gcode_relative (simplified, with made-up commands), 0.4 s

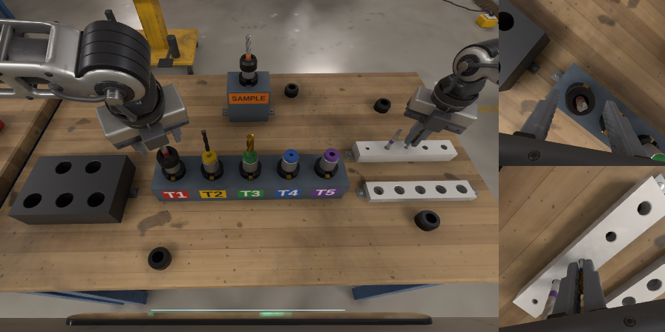R 478 -391 61, 0 0 -100, -49 -87 0, 5. L 389 164 166, 28 14 -95, 47 -89 0, 53. Base. Head 0 57. Camera 110 0 517, 54 0 -84, 0 -100 0

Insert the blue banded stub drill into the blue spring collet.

T1 G91 G1 X-0.4 Y0.0 Z31.0 A0.0 B0.0 C0.0 S0.0
T2 G91 G1 X-0.6 Y0.2 Z1.3 A-1.8 B3.0 C15.5 S52.9
